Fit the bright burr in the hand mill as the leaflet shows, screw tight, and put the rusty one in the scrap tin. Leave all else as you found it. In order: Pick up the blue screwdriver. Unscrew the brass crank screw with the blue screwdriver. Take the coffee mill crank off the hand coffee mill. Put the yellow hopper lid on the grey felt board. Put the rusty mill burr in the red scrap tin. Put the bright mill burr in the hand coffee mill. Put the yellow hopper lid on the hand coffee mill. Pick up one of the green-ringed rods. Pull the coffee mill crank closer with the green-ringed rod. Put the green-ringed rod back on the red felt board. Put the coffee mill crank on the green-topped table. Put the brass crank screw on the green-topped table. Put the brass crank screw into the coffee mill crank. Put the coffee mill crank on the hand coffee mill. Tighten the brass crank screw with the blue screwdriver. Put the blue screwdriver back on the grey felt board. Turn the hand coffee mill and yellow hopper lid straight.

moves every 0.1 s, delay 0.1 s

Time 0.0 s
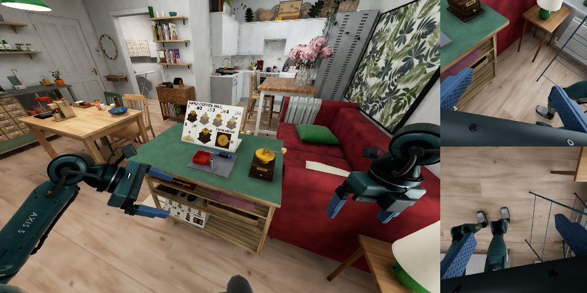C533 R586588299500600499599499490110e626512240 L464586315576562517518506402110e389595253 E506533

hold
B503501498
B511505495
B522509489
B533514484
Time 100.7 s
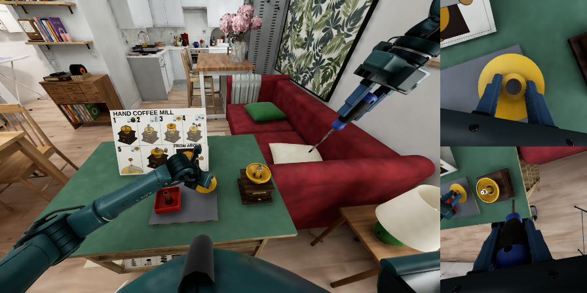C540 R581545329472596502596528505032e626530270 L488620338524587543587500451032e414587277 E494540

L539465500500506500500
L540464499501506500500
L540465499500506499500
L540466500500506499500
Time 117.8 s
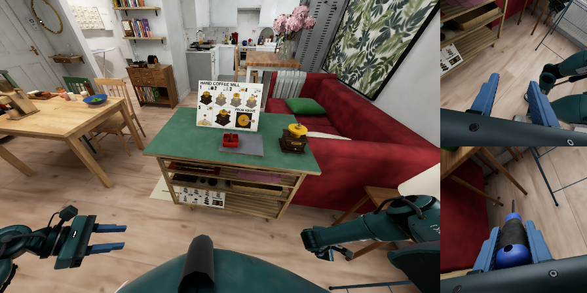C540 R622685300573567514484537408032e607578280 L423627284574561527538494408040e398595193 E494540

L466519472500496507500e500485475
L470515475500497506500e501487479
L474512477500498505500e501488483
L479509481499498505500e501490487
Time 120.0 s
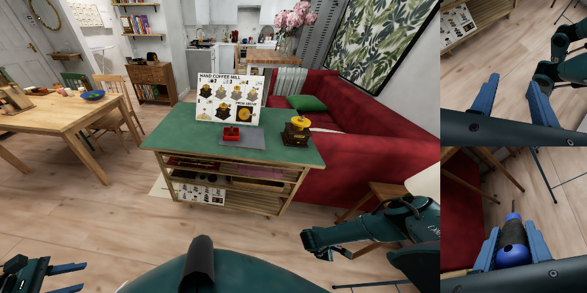C540 R622687300573567514484537408032e606581280 L402639266563571531544500410040e398589181 E494540

R500519500e500520500 L500520500e500520500
R500519500e500519500 L500520500e500520500
R500518500e501519500 L500519500e500519500
R500519500e500520500 L500519500e500520499
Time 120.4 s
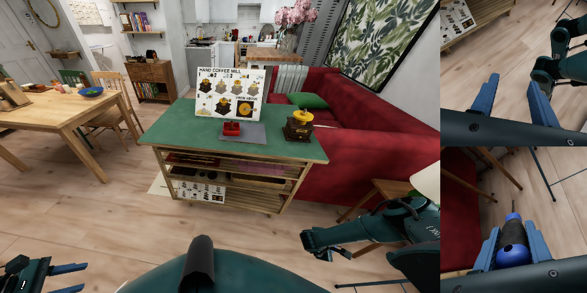C540 R622687300573567514484537408032e606581280 L403639266563571531544500410040e398589181 E494540

R500519500e501520500 L500519500e500520499
R500521500e500521501 L500521500e500521500
R500522500e499522500 L500522500e500521500
R500521500e499521500 L500521500e500521500
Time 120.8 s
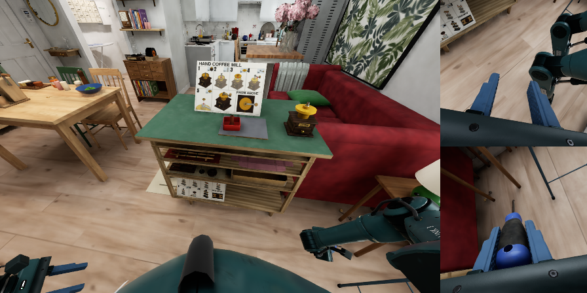C540 R622687300573567514484537408032e606581280 L403639266563571531544500410040e398589181 E494540

R500519500e500520500 L500520500e500520500
R500519500e500520500 L500520500e500520500
R500520500e500520500 L500520500e500520500
R500520500e500520500 L500520500e500520500
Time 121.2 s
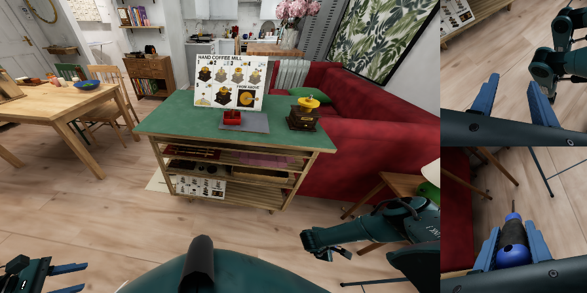C540 R622687300573567514484537408032e606581280 L403639266563571531544500410040e398589181 E494540

R500520500e500520500 L500520500e500520500
R500520500e500520500 L500520500e500520500
R500520500e500520500 L500520500e500520500
R500518500e501519500 L500518500e500519499
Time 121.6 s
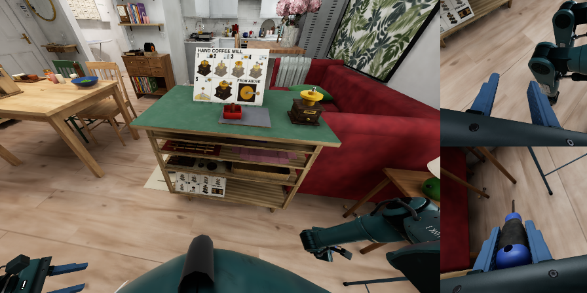C540 R622687300573567514484537408032e606581280 L403639266563571531544500410040e398589181 E494540

R500518500e501519500 L500518500e500519499
R500519500e500520500 L500519500e500520500
R500520500e500520500 L500521500e500520500
R500520500e500520500 L500520500e500520500
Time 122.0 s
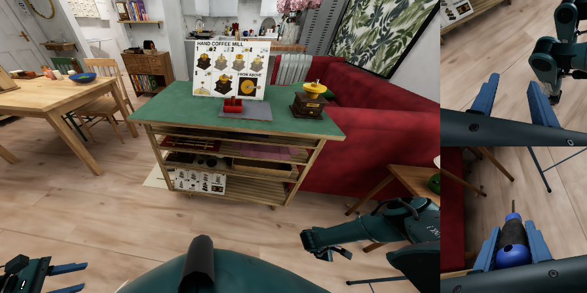C540 R622687300573567514484537408032e606581280 L403639266563571531544500410040e398589181 E494540

R500519500e500520500 L500520500e500520500
R500519500e500520500 L500519500e500520500
R500520500e499521500 L500521500e500520500
R500520500e499520500 L500521500e500520500
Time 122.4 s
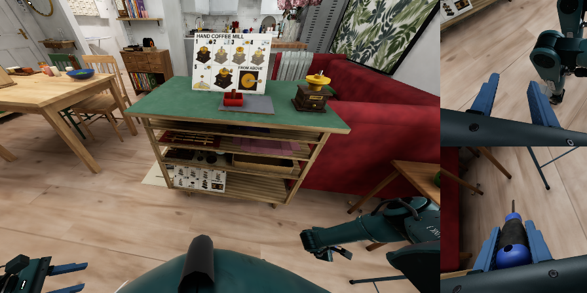C540 R622687300573567514484537408032e606581280 L403639266563571531544500410040e398589181 E494540

R499519500e500520500 L500520500e500519500
R499518500e501519500 L500518500e500519499
R500519500e501520500 L500519500e500520499
R501521500e499521501 L500521500e500521500
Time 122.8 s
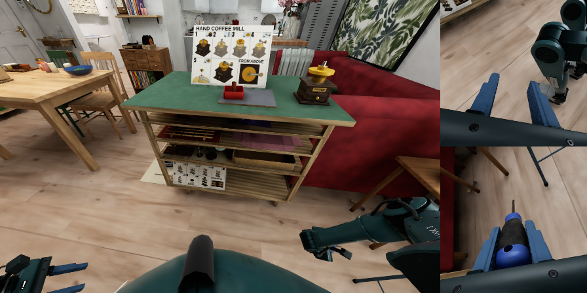C540 R622687300573567514484537408032e606581280 L403639266563571531544500410040e398589181 E494540

R500521500e499521501 L500521500e500521500
R500521500e500521500 L500521500e500521500
R500521500e500521500 L500521500e500521500
R500520499e501521500 L500520500e500520500
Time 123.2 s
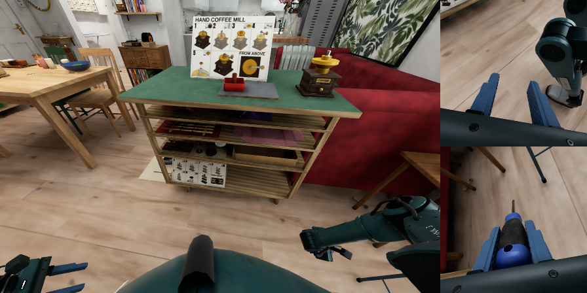C540 R622687300573567514484537408032e606581280 L403639266563571531544500410040e398589181 E494540

R499519500e501520500 L500520500e500520500
R500520500e500520500 L500520500e500520500
R500520500e500521500 L500520500e500520500
R500519500e501520500 L500519500e500520500
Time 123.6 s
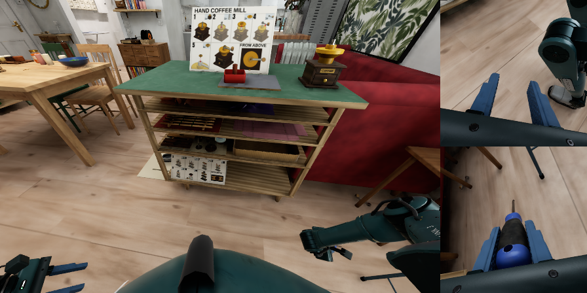C540 R622687300573567514484537408032e606581280 L403639266563571531544500410040e398589181 E494540

R500516500e503517500 L500516500e499519499
R500512500e503514500 L500513500e499517499
R500509500e502510500 L499509500e500512499
R500506500e500506500 L499506500e500506500
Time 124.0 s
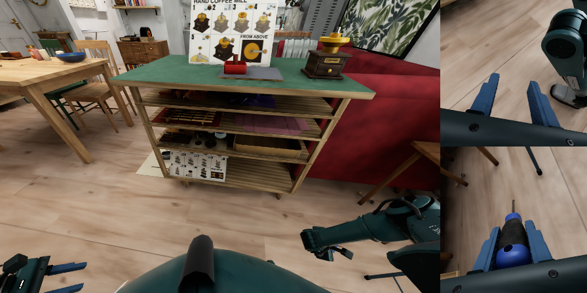C540 R622685300573567514484537408032e607579280 L403637266563571531544500410040e398587181 E494540

hold
hold
hold
R500501501499498499500
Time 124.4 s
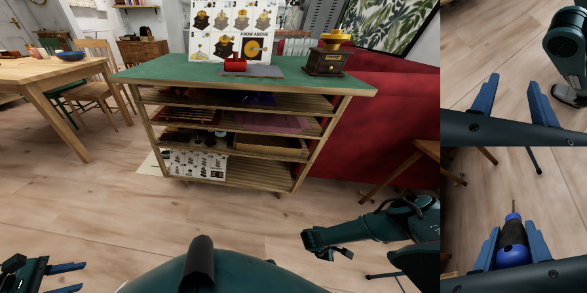C540 R622685300573567514484537408032e607579280 L402637266563571531544500410040e398587181 E494540

R499503503497495499500
R499505504495491500500
R499506506493488500500
R498507507491486499500
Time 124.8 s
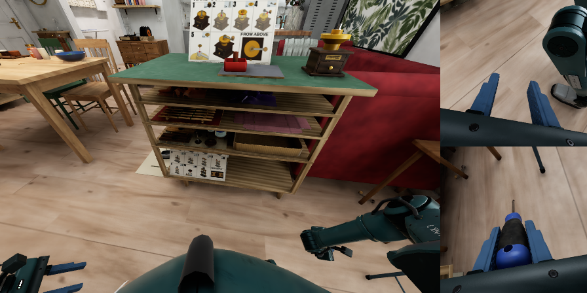C540 R621687301571568518495530405032e606579280 L402637266563571531544500410040e398587181 E494540

R497507508491485499500
R497508508490484500500
R498508508490484500500
R497508508490484499500
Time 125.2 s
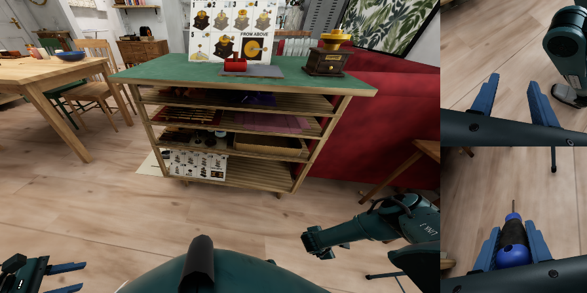C540 R620690305567570524518516403032e604580282 L402637266563571531544500410040e398587181 E494540

R497508508491484499500
R497508507491485500500
R498507506492487500500e501502498
R499505504494491500500e502502497
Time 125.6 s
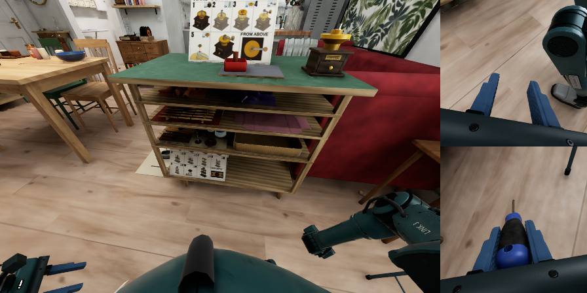C540 R619694308562573529539504408032e603581282 L402637266563571531544500410040e398587181 E494540

R499503502496494500500e501502498
hold
hold
R500500500
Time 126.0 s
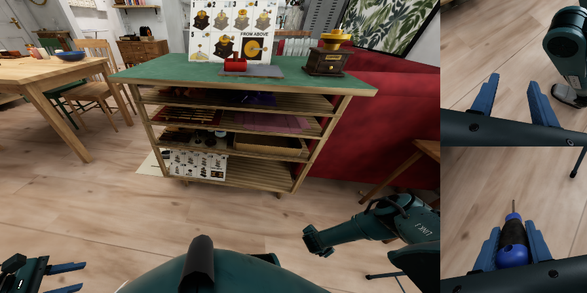C540 R619694308560574530544500410032e603581282 L402637266563571531544500410040e398587181 E494540

hold
B501500500
B509498500
B523494499
B538489499
B549487499
